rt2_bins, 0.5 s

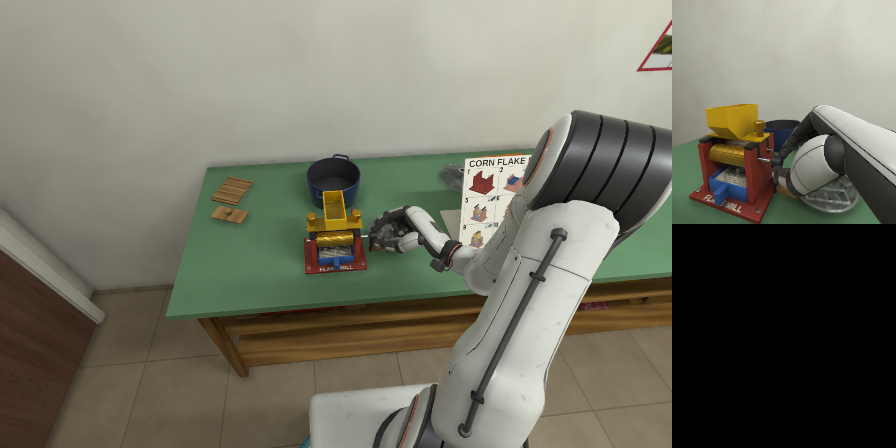R 567 -16 98, 33 69 -64, 89 -1 45, 5, tips 22 48 176, 22 85 177, 10 64 89, -15 61 80, -31 59 73. Base. Head -5 48. Camera 20 149 767, 67 -6 -74, -9 -100 0

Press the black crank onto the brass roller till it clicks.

0 128 138 128 128 128 128 255 128 128 128 128 128 128 128 128 128 128 128 128 128 128 128 128 128 128 128 128
